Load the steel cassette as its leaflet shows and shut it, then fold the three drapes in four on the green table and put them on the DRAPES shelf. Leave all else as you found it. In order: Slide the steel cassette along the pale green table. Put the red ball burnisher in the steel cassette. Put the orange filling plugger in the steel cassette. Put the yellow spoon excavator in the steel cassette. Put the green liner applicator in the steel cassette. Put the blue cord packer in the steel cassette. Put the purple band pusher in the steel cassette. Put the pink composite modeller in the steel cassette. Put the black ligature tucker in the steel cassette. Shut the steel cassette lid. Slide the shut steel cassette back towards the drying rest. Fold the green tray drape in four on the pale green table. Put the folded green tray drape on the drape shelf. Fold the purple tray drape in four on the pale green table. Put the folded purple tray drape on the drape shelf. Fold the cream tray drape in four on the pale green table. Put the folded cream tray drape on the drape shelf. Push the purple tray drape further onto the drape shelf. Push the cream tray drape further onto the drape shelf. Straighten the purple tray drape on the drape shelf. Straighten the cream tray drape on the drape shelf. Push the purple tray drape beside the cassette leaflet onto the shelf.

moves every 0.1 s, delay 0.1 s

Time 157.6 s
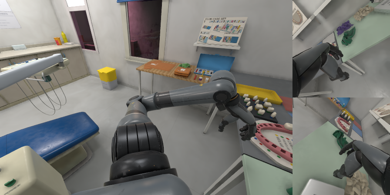C535 R611595197500600500557500582039t516508624i527584625m506544575r487540567e544580112 L587589319500600500410500543059t517491624i527415625m506415625r484415621e488583351 E580535

B500500587
B500500587
B500500586
B500500584
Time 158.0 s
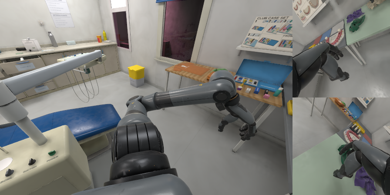C535 R611594197500600500557500582039t516508624i527584625m506544575r487540567e544580112 L586589319500600500410500543059t517491624i527415625m506415625r484415621e488583351 E580535

B500500583
B500500581
B500500579
B500500577
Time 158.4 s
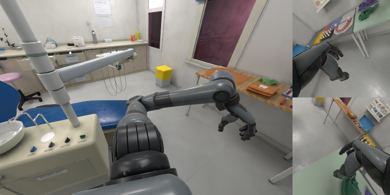C535 R611594197500600500557500582039t516508624i527584625m506544575r487540567e544580112 L586589319500600500410500543059t517491624i527415625m506415625r484415621e488583351 E580535

B500500573
B500500569
L500500499 B500500566
B500500563
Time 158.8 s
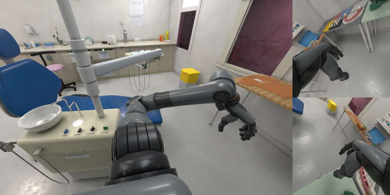C535 R611594197500600500557500582039t516508624i527584625m506544575r487540567e544580112 L586589319500600500410500543059t517491624i527415625m506415625r484415621e488583351 E580535

B500500558
B500500553
R499500499 L500499499 B500500547
B500500542
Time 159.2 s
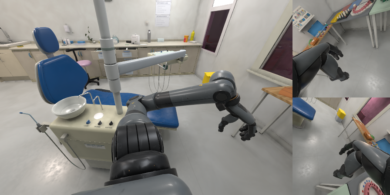C535 R611594197500600500557500582039t516508624i527584625m506544575r487540567e544580112 L586590319500600500410500543059t517491624i527415625m506415625r484415621e488583351 E580535

R500500499 B500500537
L501500500 B500499532
L501500500 B500499526
B500499521
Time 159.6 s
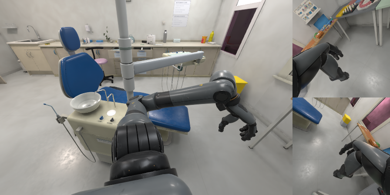C535 R611594196500600500557500582039t516508624i527584625m506544575r487540567e544580112 L587589319500600500410500543059t517491624i527415625m506415625r484415621e489583351 E580535

B500499515
R499500499 L500500499 B500499509
B501499503
R500500499 B506499500
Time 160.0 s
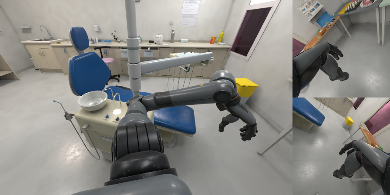C535 R610594196500600500557500582039t516508624i527584625m506544575r487540567e544580112 L587589319500600500410500543059t517491624i527415625m506415625r484415621e489583351 E580535

B515499499
B526499501
B536500503
B544500505
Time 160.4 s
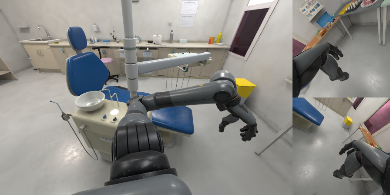C535 R611594196501600500557500582039t516508624i527584625m506544575r487540567e545580112 L587589319501600500410501543059t517491624i527415625m506415625r484415621e490583352 E580535

B552500504
L501500500 B558500503
B562500503
B566500503
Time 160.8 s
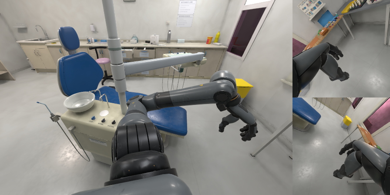C535 R611594196500600500557500582039t516508624i527584625m506544575r487540567e544580112 L587589319500600500410501543059t517491624i527415625m506415625r484415621e489583351 E580535

B568500502
B568501502
B566501502
B562501501
